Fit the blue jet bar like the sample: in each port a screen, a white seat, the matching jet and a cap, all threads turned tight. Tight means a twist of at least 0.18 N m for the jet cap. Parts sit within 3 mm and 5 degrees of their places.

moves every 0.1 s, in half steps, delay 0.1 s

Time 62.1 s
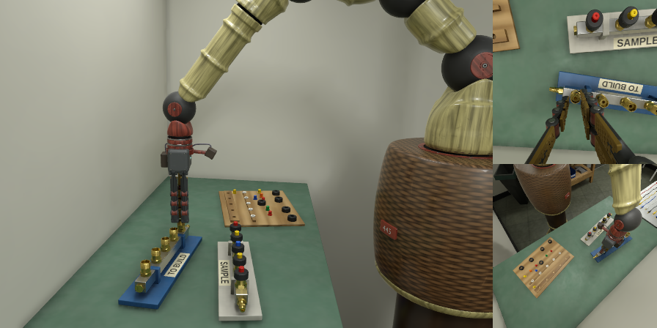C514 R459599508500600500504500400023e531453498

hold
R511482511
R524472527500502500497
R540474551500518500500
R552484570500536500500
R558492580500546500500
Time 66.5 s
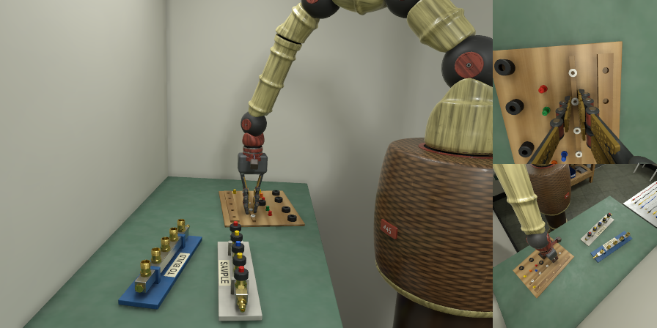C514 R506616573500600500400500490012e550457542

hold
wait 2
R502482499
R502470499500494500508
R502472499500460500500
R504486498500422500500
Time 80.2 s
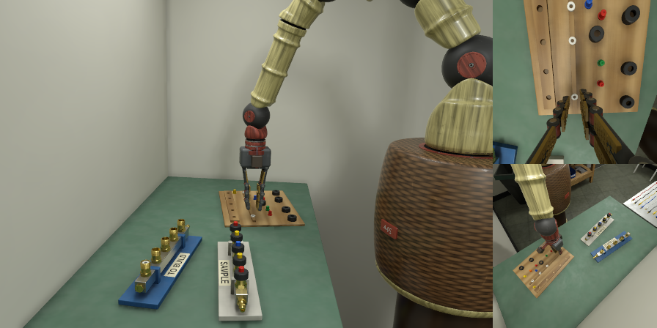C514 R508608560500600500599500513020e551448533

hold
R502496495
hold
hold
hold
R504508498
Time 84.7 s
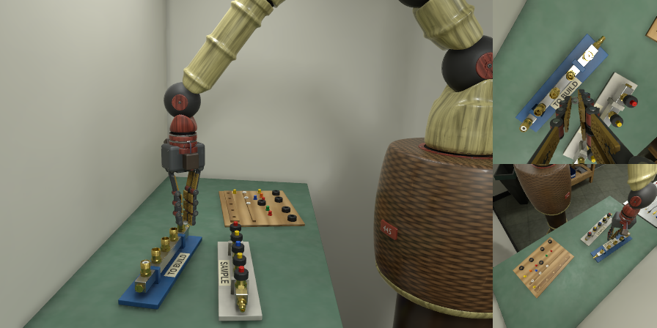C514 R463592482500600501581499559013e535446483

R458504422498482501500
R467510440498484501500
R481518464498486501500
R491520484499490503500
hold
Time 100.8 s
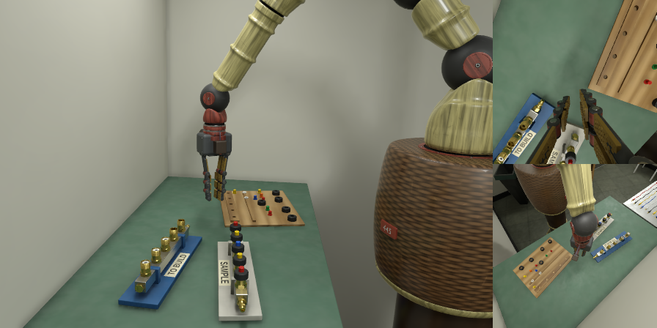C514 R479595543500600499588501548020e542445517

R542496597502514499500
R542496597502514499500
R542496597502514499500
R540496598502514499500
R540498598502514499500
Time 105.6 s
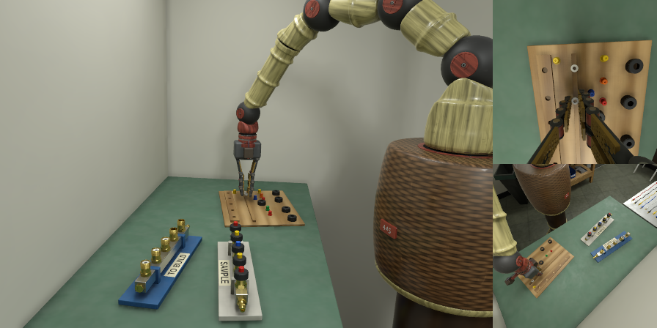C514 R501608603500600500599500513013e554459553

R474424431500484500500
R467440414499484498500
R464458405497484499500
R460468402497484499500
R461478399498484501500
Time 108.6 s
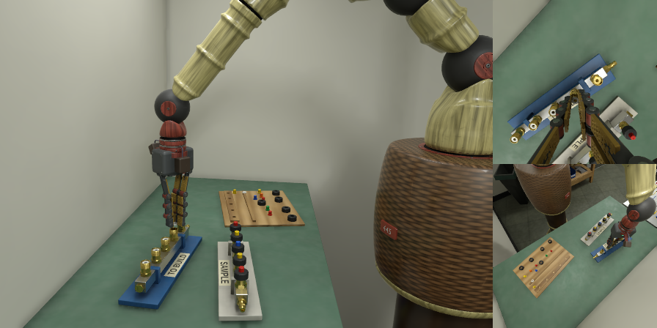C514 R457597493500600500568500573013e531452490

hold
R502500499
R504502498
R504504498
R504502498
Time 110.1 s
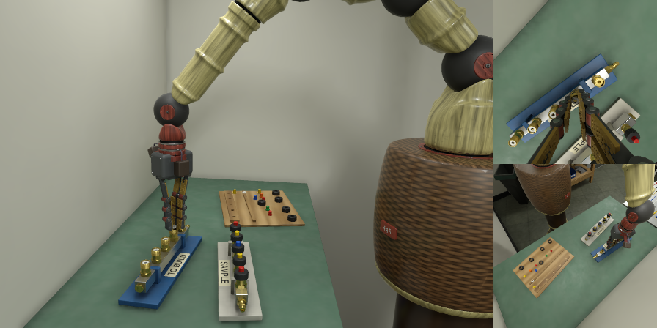C514 R456599493500600500568500573013e530454490

hold
hold
hold
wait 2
R509482516
R516470534
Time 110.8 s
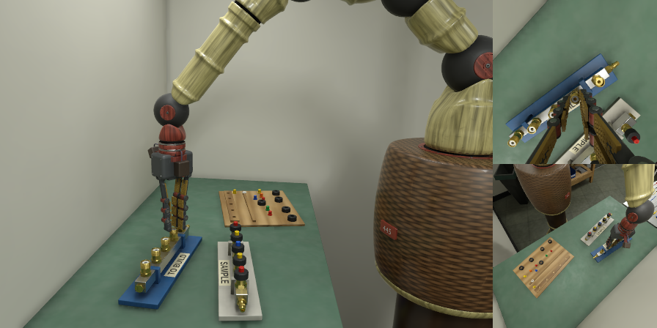C514 R456599493500600500568500573020e530454490

R526472563500506500500
R533486586500512500500
R536494600500514500500
R534496600500514500500
R538496599502516499500
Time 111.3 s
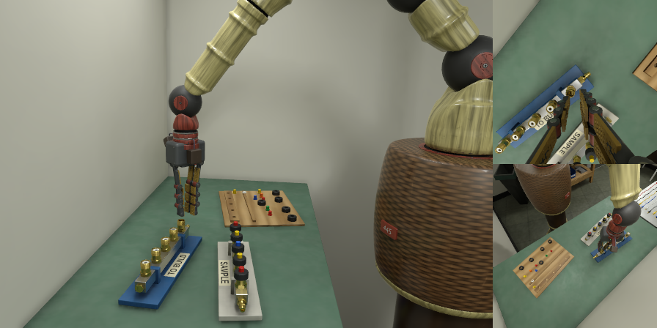C514 R463595511500600500573501568020e534448500

R540496598502516499500
R537494597502514499500
R540496598502514499500
R538498599502514499500
R538498599502514499500
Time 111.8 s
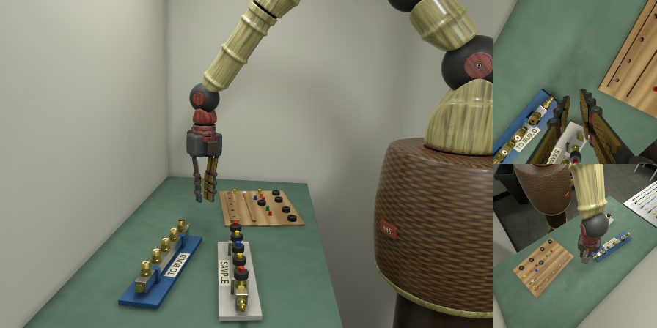C514 R472594538500600500582500557020e539447516

R538496599502514499500
R538494599500516500500
R537496597500516500500
R538496599502514499500
R538496599502514499500
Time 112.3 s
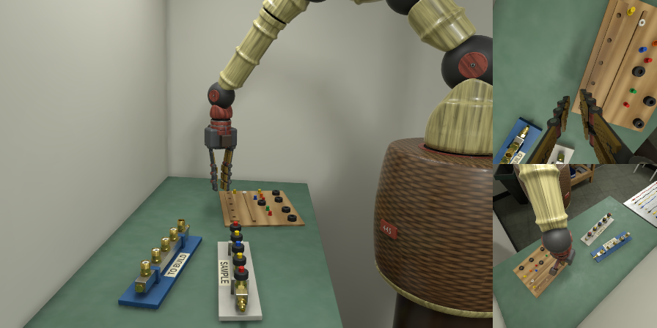C514 R483595569500600499590500544020e546449534

R536496600503514501500
R536496600503514501500
R540498598502514499500
R539500596502516499500
R535504598502516499500
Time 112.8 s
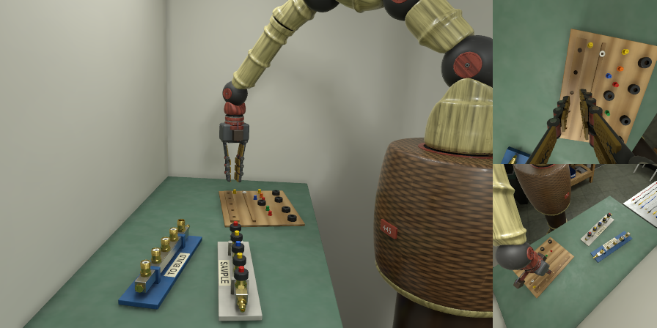C514 R492595594500600499594500533020e551453546

R535516592502514499500
R531528582503514501500
R525540561503514501500
R518546538503514501500
R509540516502512499500
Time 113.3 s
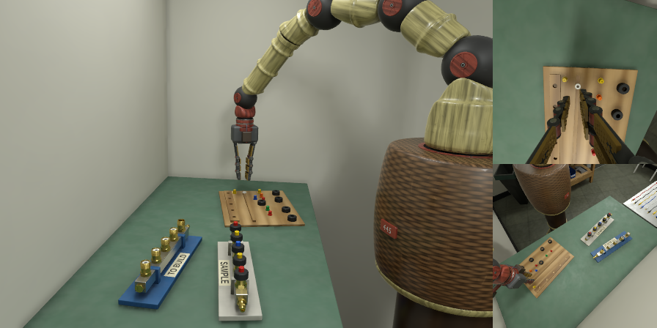C514 R500603618500600499598500518020e556467560

R503526503503508501500
R501510497503504501500
hold
hold
hold
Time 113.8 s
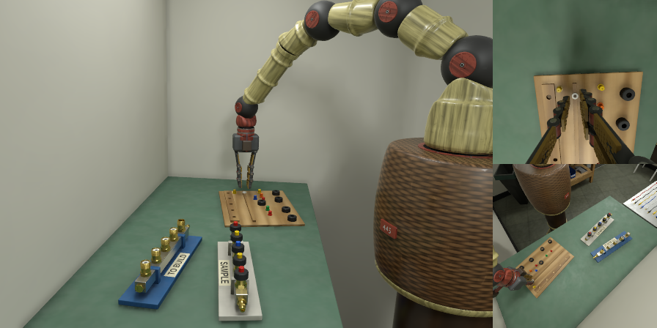C514 R500608619500600500599500513020e555470561

hold
R502506499
R502518499
R504522498
R504520498
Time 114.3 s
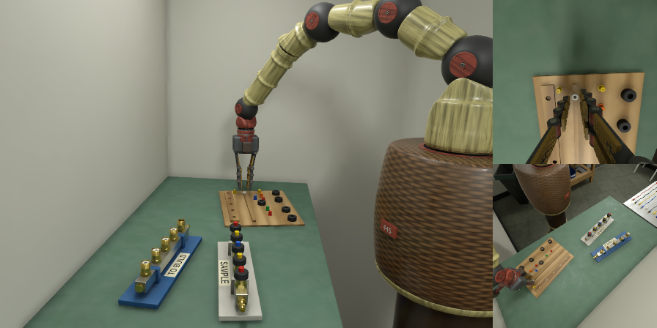C514 R500611620500600500599500513020e555472562

R502512499
R503508497
R503502497
hold
R502496499
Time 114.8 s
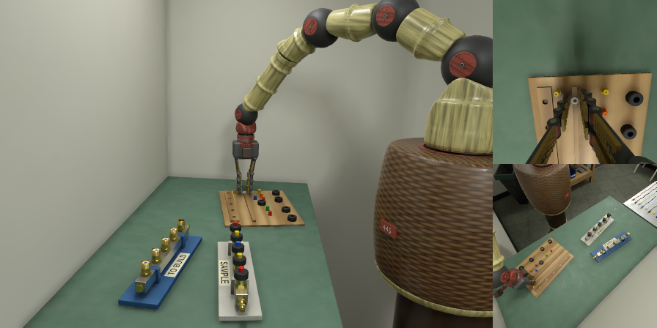C514 R500615619500600500599500513020e554475562

R502496499498502501491
hold
R504496498500500500500
hold
hold
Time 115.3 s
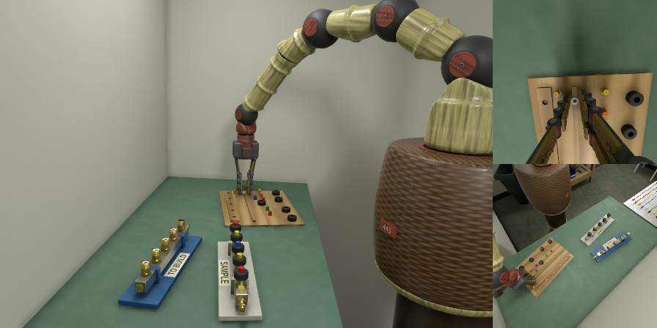C514 R501615619500600500599500512017e554475562

hold
R502496499
hold
R502496499501500502497
hold
R504496498500500500500
hold
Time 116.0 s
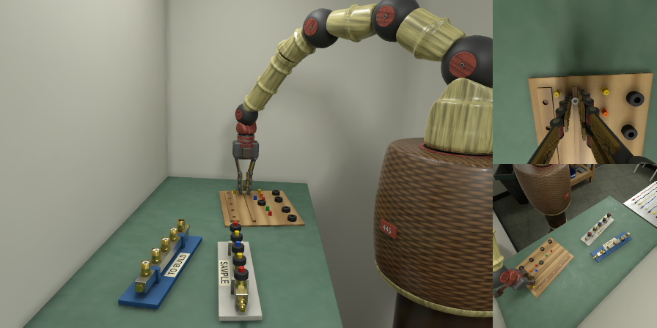C514 R500615620500600500599500512013e554475562

hold
hold
hold
R502472495
R500444489
R491420473500494500500
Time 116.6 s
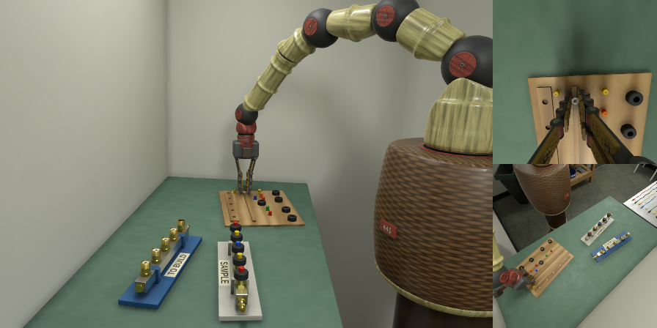C514 R501614619500600500599500512013e555474562

R484416450500486500500
R475424428500484500500
R471438412499484498500
R465456404499484498500
R464468400498484501500
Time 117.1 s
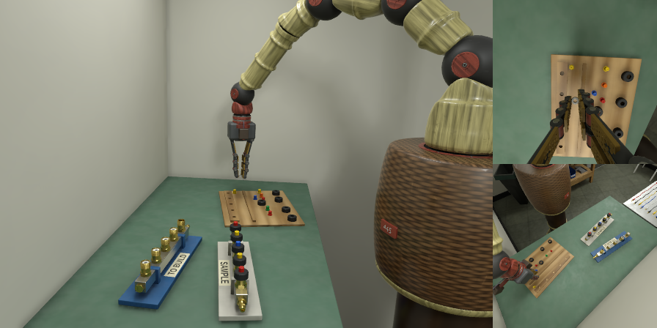C514 R495595605500600501597500523013e554455551

R467480397497484499500
R465484398497484499500
R464490396498484501500
R464494396500484500500
R466496395500484500500
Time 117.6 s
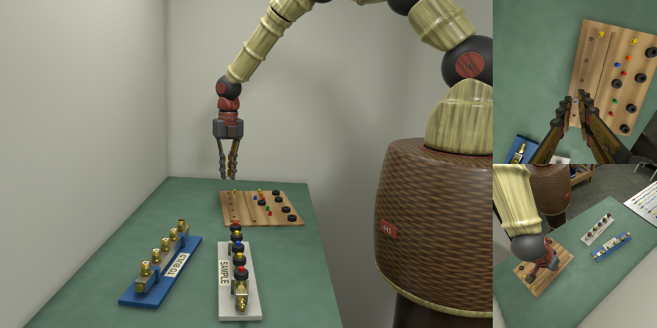C514 R485590578500600500593500537013e548447536

R462496397498484501500
R464496396498484501500
R464496396498484501500
R464496396498484501500
R465496398498484501500
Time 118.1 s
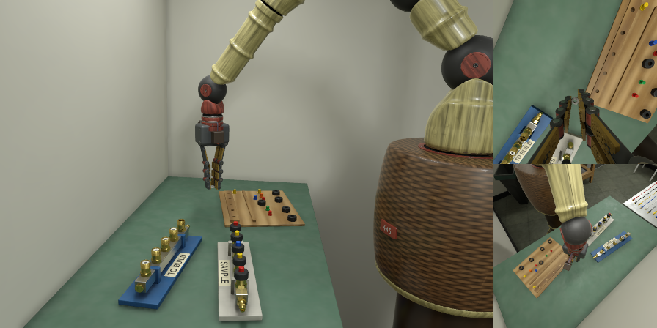C514 R474590549500600501586500551013e542445521

R465496398498484501500
R463496398498484501500
R465498398498484501500
R467502403500484500500
R474512420500486500500
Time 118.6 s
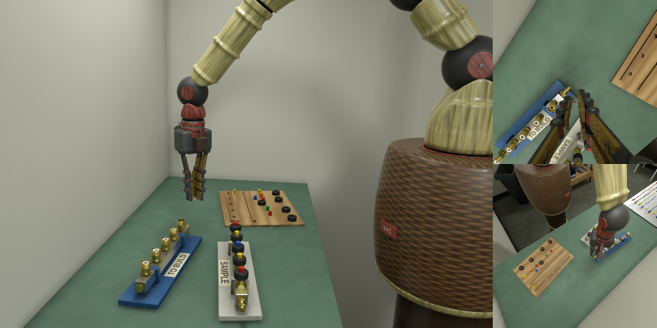C514 R464590521500600500577500563013e537446505

R480522439498486501500
R490524465498488501500
R498522486499490503500
R501510497
hold
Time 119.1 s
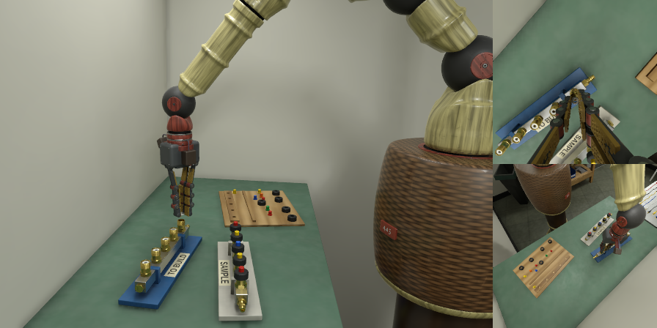C514 R459596507500600501569499572013e532451498

Re485508500
hold
hold
hold
hold
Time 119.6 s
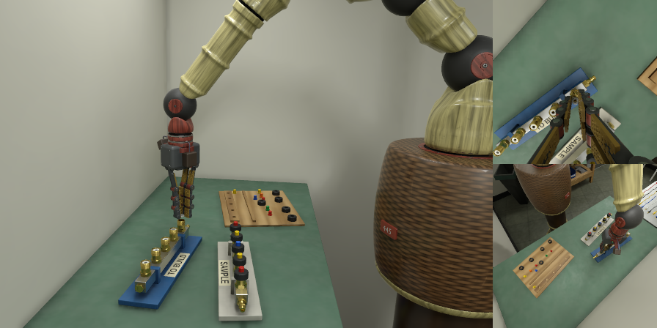C514 R459597507500600500569500573013e532452498

R502498499
R502502499
R502502499
R502502499
R501502497
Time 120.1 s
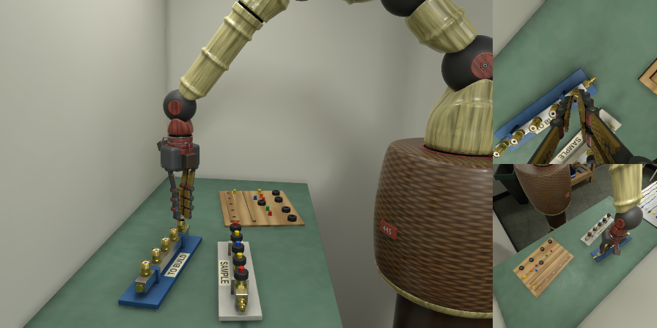C514 R459598508500600500569500573013e531452498

R504504498
hold
R504498498
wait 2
R502496499500500500507
hold
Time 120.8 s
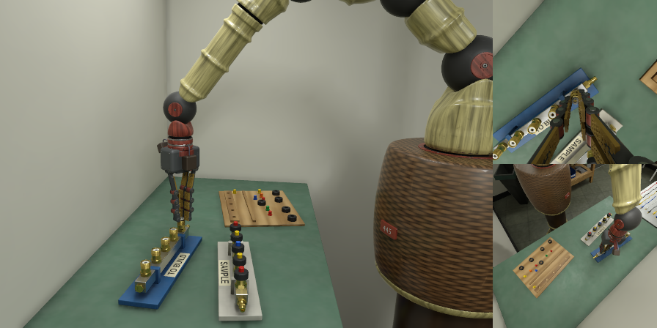C514 R459599507500600500569500573013e531453498

hold
hold
hold
hold
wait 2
R515484509
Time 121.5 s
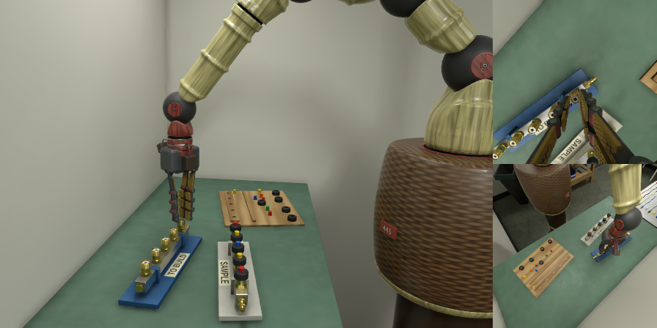C514 R459599508500600500569500573020e531453498

R531472524
R553472545500502500500
R570484562500504500500
R579492572500506500500
R579496572500506500500
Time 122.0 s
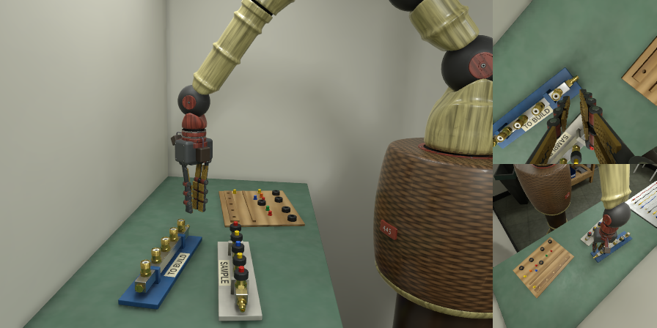C514 R468595517500600500570500572020e537446504

R577498572499506498500
R579498572501506497500
R579496572502506499500
R581496571502506499500
R581496571502506499500
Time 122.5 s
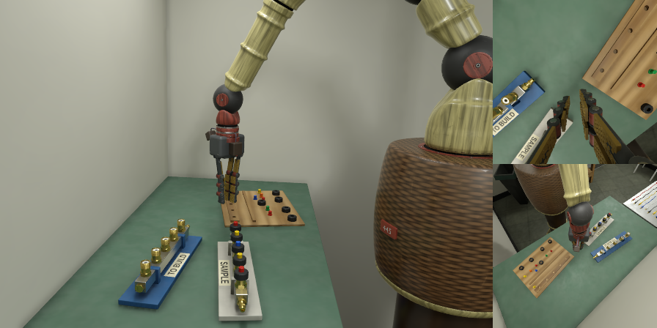C514 R489595537499600500574501567020e546440516

R579496572502506499500
R581500571501506497500
R576504571501506497500
R575518567500506500500
R568530561500506500500
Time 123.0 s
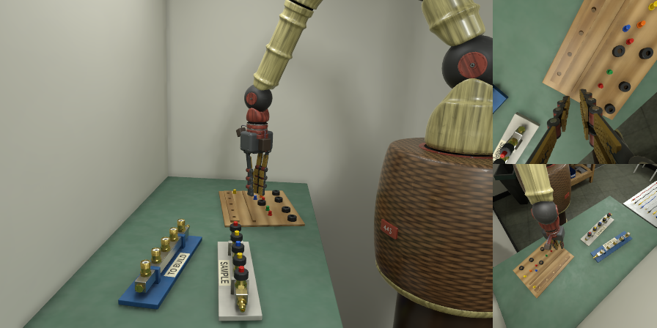C514 R512596559500600499578501563020e558437532

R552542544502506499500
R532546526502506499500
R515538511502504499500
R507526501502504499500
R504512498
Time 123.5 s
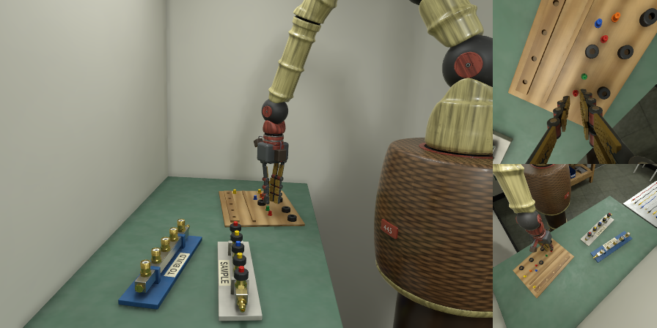C514 R522607568500600499581501559020e559444539

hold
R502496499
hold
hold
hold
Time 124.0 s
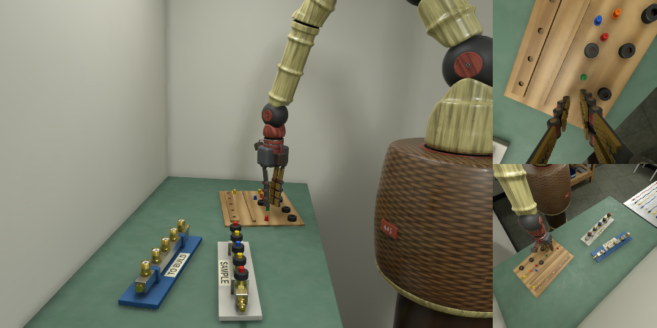C514 R522609568500600500581500558020e558445540

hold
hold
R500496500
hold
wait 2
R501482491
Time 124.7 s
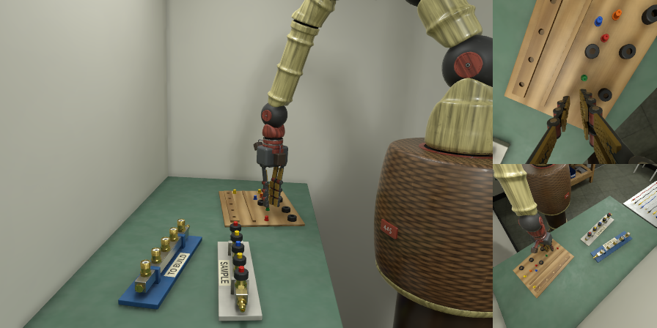C514 R521609568500600500581500558020e558445540

R499470481
R494472464500496500500
R492486447500492500500
R490502450500492500500
R493514462500492500500
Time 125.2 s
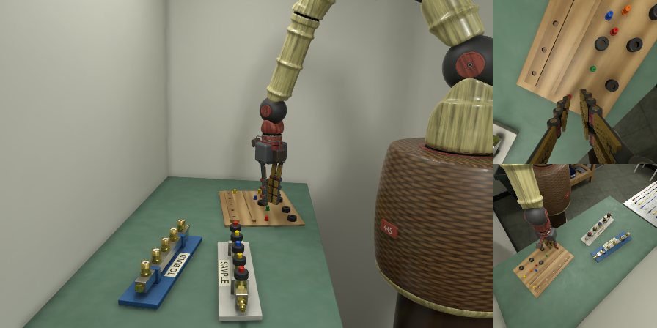C514 R520604560500600500579500561020e558441534

R496518480500492500500
R500516494500494500500
R504508498
hold
hold
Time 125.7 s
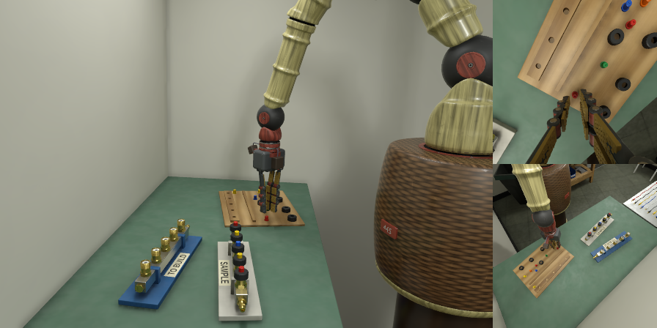C514 R518609556500600500576500565020e555444533

hold
hold
hold
R500508500
R500518500
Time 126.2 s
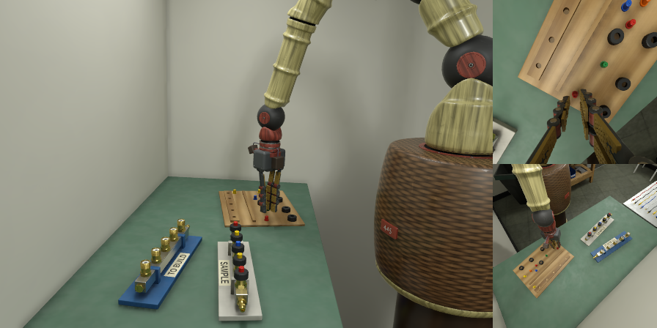C514 R518609556500600500576500565020e555444532

R502522499
R500520500
R502516499
R502508499
R504502498
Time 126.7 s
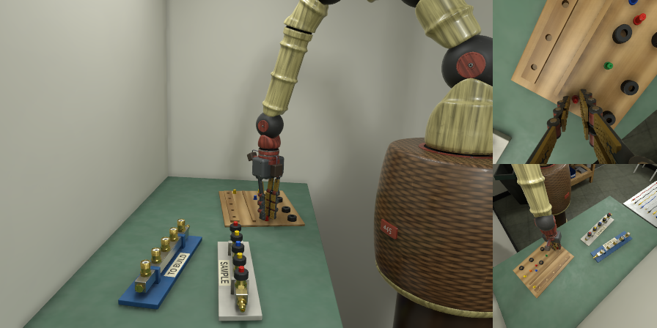C514 R518615556500600500576500565020e552449534

hold
hold
R502496499500500500488
hold
hold
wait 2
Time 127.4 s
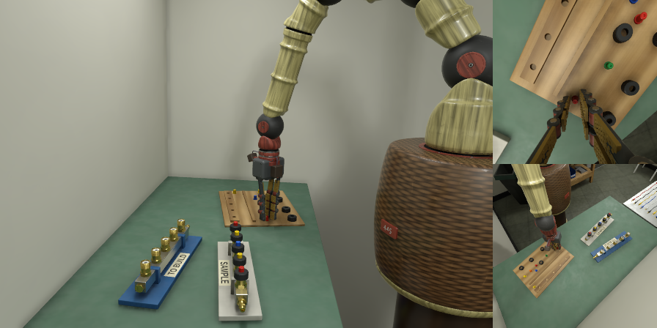C514 R518615556500600500576500565019e552450534

hold
hold
hold
R500474496500500500497
R496448491
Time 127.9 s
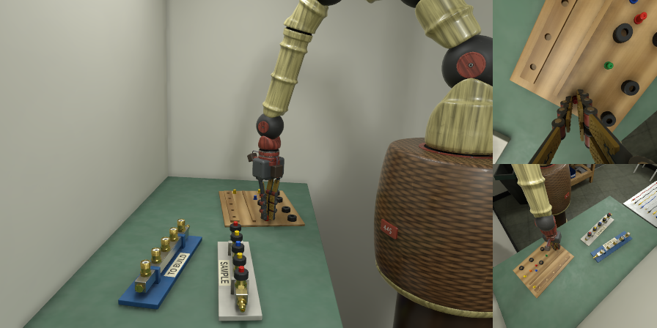C514 R518615556500600500576500565008e552450534

R487426477
R478420457500498500500
R464428439
R455442426498498501500
R447458418498496501500
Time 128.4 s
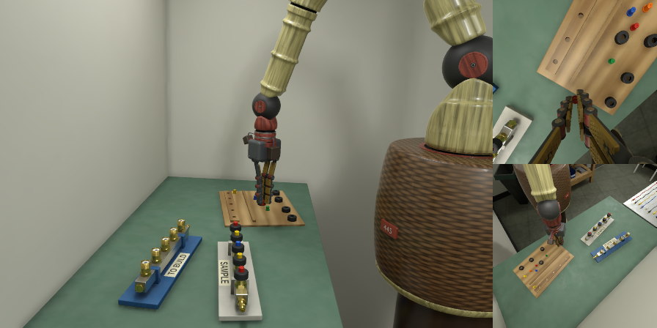C514 R513598548500600501576500565008e555436524

R446470414
R444482410499498498500
R444488410
R446492410498498501500
R445494408
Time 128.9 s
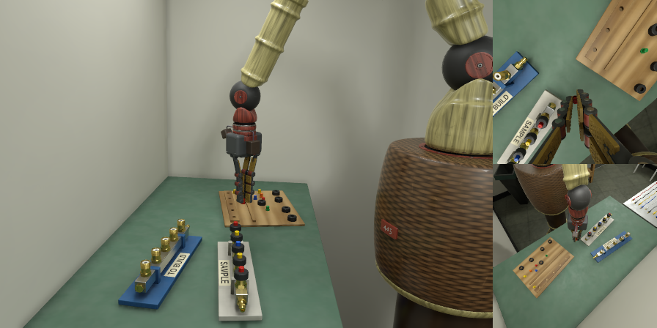C514 R498591525501600501574499567008e550433508

R444496409498498501500
R446498410498496501500
R444498410
R445498408
R444496409499498503500
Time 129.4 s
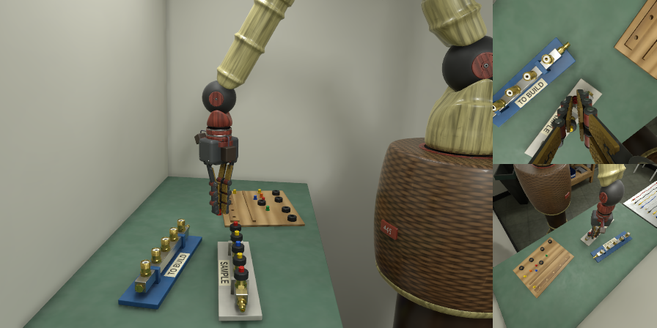C514 R482591500501600501573499569008e543437494

R444496409
R446498410498496501500
R446498410
R444496410
R444496410499498503500
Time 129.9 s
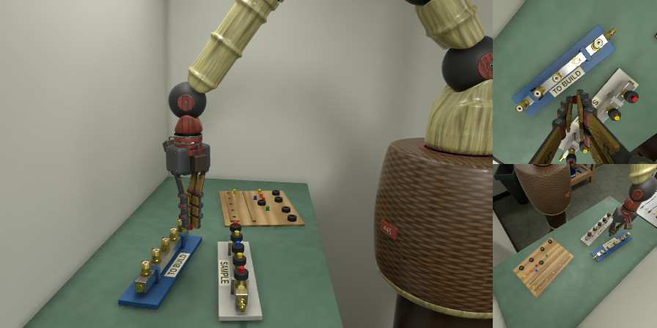C514 R467591475501600500571499570008e537444480

R448498413
R450500419498498501500
R457506431498498501500
R466512447499496503500
R481516469
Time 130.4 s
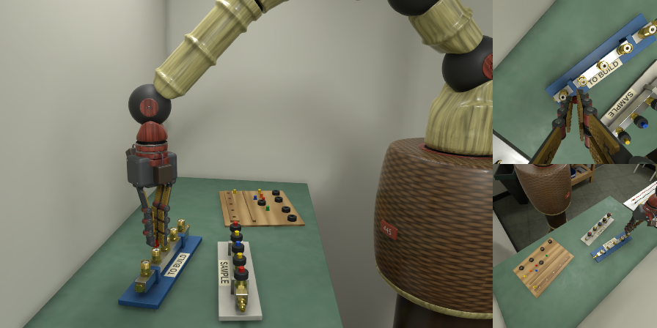C514 R452592452501600500570499572008e531454467

R493516488
R502510499498500501500
R503502501
hold
hold
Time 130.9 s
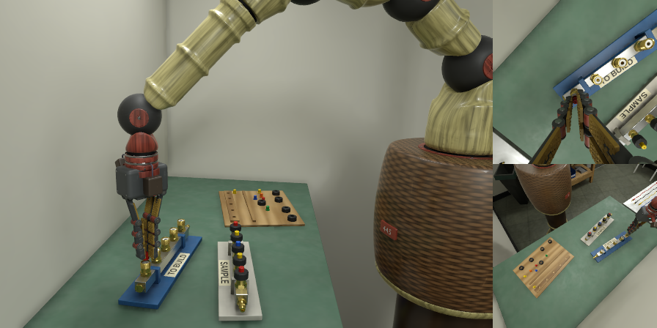C514 R449596448500600500569500572008e529459465

hold
hold
R503496503
R502496506
R502496506
hold
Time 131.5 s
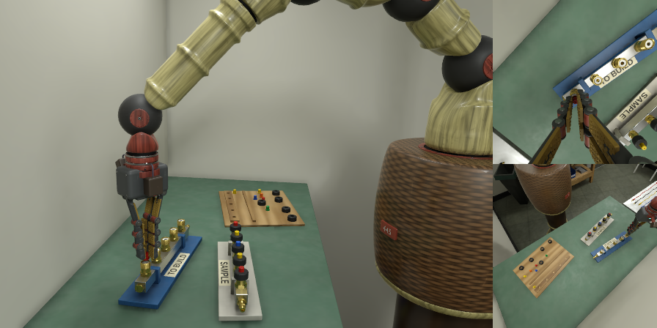C514 R449596448500600500569500572008e529459465

hold
R502498499
R502502499
R502502499
R501502502
R501504502
